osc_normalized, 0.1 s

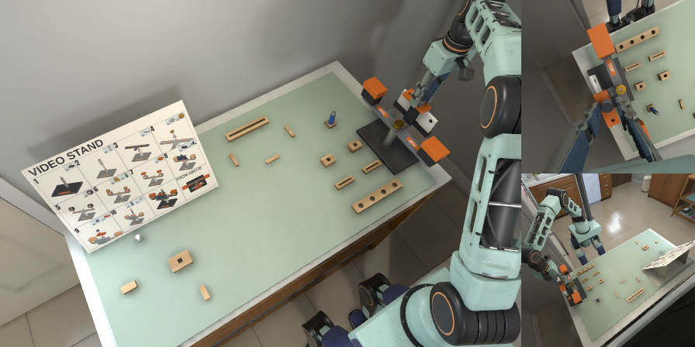R 478 -368 239, 0 3 -100, 16 99 3, 34. Base. Camera 169 357 987, 40 -25 -88, -52 -85 0

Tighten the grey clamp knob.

[0.001, 0.001, 0.004, 0.007, -0.010, 0.052, 0.43, 0.000, 0.000, 0.000]
